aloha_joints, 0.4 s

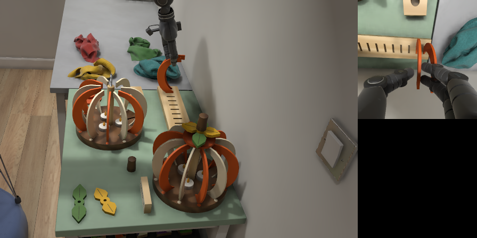R joints 100 6 -106 80 -69 -2 74, 893 145 187, 26 6 -96, -1 100 6, 13, tips 0 -18 176, 15 17 178, -15 17 178. Torso joints 690. Base. Camera 580 -1170 830, 23 79 -57, 97 -19 13
[1.745, 0.107, -1.850, 1.396, -1.210, -0.027, 1.296, 0.08, 0.000, -0.018, 0.176, 0.015, 0.017, 0.178, -0.015, 0.017, 0.178, 0.690, 0.000, 0.000, 0.000]

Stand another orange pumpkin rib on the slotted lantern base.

[1.743, 0.108, -1.851, 1.396, -1.209, -0.028, 1.295, 0.05, 0.000, -0.014, 0.177, 0.015, 0.011, 0.178, -0.015, 0.011, 0.178, 0.690, 0.000, 0.000, 0.000]
